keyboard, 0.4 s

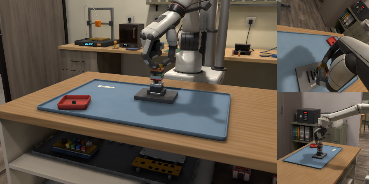R 75 190 875, 3 100 1, -90 4 -44, 3, tips 24 48 155, 25 83 157, 9 63 92, -14 60 82, -31 59 74. Base. Camera 312, 0 30 95, 100 -1 0

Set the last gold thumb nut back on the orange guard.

> f6 x3
